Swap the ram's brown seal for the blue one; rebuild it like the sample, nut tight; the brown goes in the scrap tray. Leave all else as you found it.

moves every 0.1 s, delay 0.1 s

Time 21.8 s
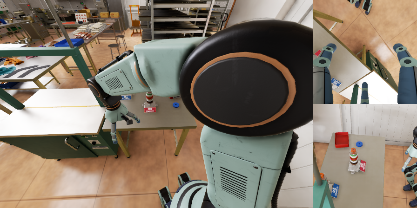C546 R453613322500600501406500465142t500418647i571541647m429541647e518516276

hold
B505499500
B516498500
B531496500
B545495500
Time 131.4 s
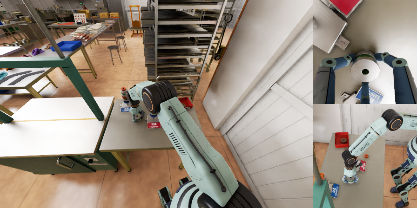C546 R458674380500600500402500479051t500467646i530517646m472518646e498563320

R500464500500493500500
R501455500500491500500
R503451500500490500500
R506450500500489500500
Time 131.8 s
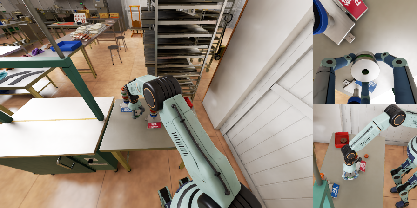C546 R458660380500600500405500470051t500467646i530517646m472518646e500556317

R509450500500489500500
R513451500500488500500i473486488m525482487
R518453500499488500500
R526458500499487500500
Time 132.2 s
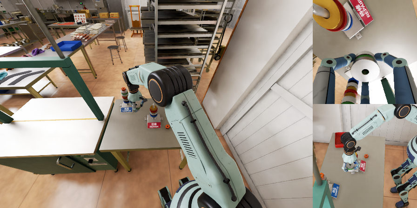C546 R462638380500600501411500454051t500467646i530517646m472517646e505544312

R533464501500487500500
R540473500500487500500
R544483500500488499500
R542493500500490499500
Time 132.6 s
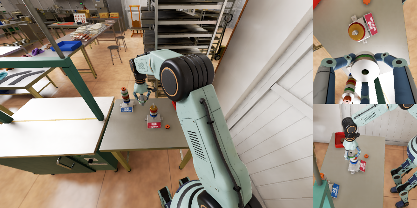C546 R478622380500600500423500436051t500467646i529517646m471517646e517533306

R536501500500492500500
R522507500500494500500
R510508500
R503506500500498499500
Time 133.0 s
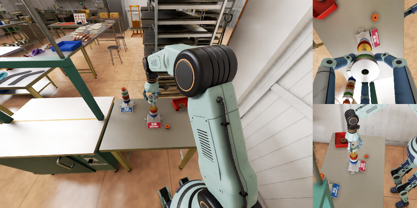C546 R490623380500600500431500428051t500467646i529517646m471517646e521530304

hold
hold
hold
R500504499
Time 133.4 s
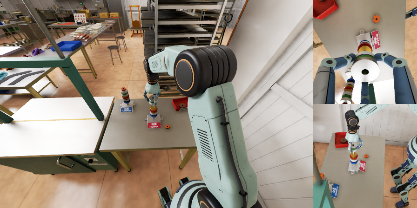C546 R491624380500600500432500427051t500467646i529517646m471517646e521530305

R500509499
R500513500
R500515500
R500516500
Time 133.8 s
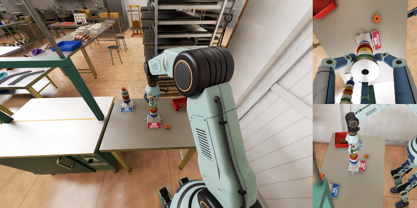C546 R491629379500600500432500427051t500467646i529517646m471517646e521531306

R500516500
R500515500
R500514500
R500514500
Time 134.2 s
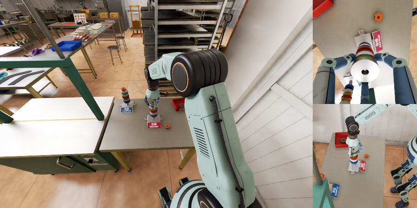C546 R491636380500600500432500427051t500467646i529517646m471517646e520533308

R500514500
R500512499
R500512499
R500508500
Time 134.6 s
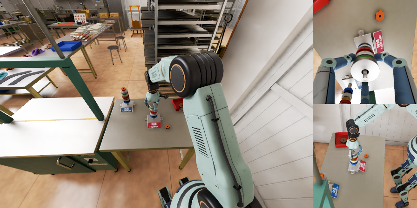C546 R491641380500600501432501427051t500467646i529517646m471517646e519535310

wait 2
R500504500t500511497i486492495m513490495
R500501500t500499500i499500500m500500501
R500500500t500498500i502501500m498501500
R500500500t500496500i503502500m497502500
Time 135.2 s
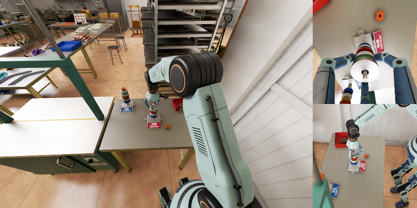C546 R491641380500600501432501427053t500466646i530518646m470517647e519535310

R500494500t500493500i506503500m494504499
R500485500500498500500t500493500i506503500m494503500
R500471500500495500500t500496500i504502500m496502500
R501461499500493500500
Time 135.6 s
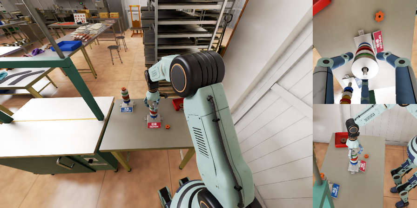C546 R491638380500600500432500426066t500459646i535520646m465521646e519534309

R505461497500493500500
R511470492499493500500
R522482483499493500500
R533493474500492500500
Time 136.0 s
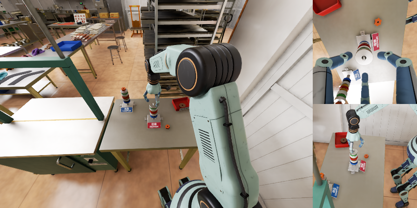C546 R493623378500600500440500420069t500458646i537521646m464521646e522528303

R538506470500490500500
R537519471500489500500
R531532476499489500500
R525541481499489500500
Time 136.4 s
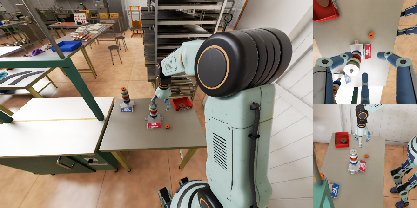C546 R510627365500600501454500411069t500458646i537521646m464521646e530520293

R518548486500489499500
R511549491500490499500
R506550495500490500500
R504546498500492500500
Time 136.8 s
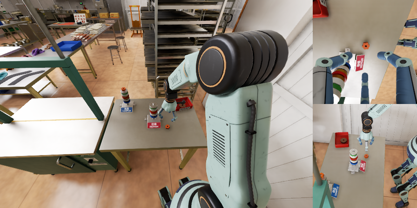C546 R517647359500600500469500405069t500458646i537521646m464521646e530525301

R502535499500495500500
R500521499501497500500
R500510499501498500500
hold
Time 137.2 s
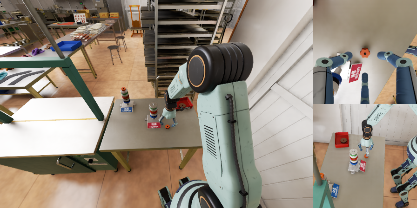C546 R517660359500600500476500403069t500458646i537521646m464521646e529529306

hold
hold
hold
R500505500t500504500i496498500m504497500
R500510500
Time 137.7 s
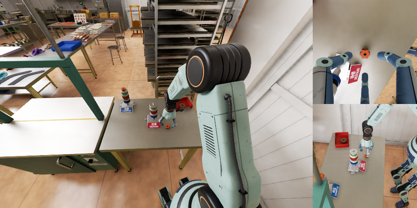C546 R517661359500600500477500403068t500458646i537521646m464521646e528530307

R501514500t500504500m504497500
R501516500t500504500i496498500m504498500
R501517500t500504500m504498500
R500517501t500504500i497498500m504498500
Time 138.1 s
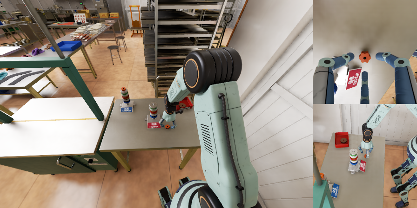C546 R518668359500600500477500403056t500464646i532519646m469518647e527534311

R500515500t500504500i497498500m504498500
R500512500t500504500i497498500m504498500
R500507499t500504500i497498500m504498500
R500503500t500504500i497498500m504498500
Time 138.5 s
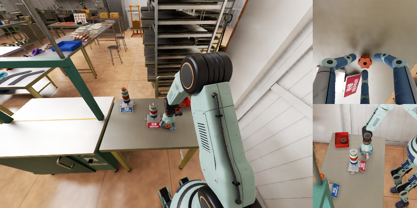C546 R518673359500600500477500403048t500468646i529517646m473516647e527537314

Rt500504500i497498500m504498500
Rt500504500i497498500m504498500
Rt500504500i501501500m504497500
Rt500504500m504497500
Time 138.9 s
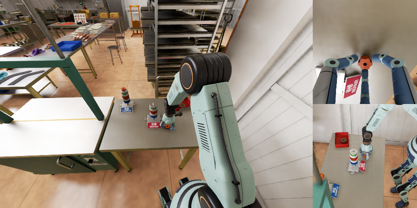C546 R518674359500600500477500403038t500474646i525515646m478513647e527537314

Rt500504500m504497500
R500498500t500504500m504498500
R500492500500499500500t500504500m504498500
R500484500500498500500t500502501i501500501m502499500
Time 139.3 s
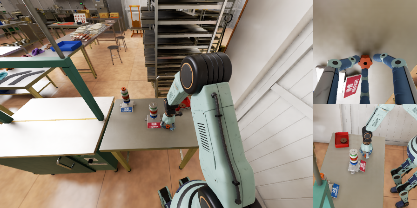C546 R518673359500600500477500403034t500478646i527516646m482511647e527537314

R500470501500496500500t500505498i492495498m508495496
R499457501500494500500t500511495i485491495m515491492
R497449502500493500500t500513494i482490493m516490491
R495447504499493500500t500500502i500500502m499501503
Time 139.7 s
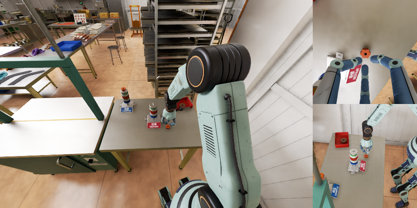C546 R517655359500600501485501401006t500489642i515509642m495503640e529527303

R491447507499492500500t500496504i503502504m495503506
R488449509500491500500t500498503i503502504m495502505
R491467507500494500500t500502501i499499502m501499502
R496488503t500504501i497498501m503498501
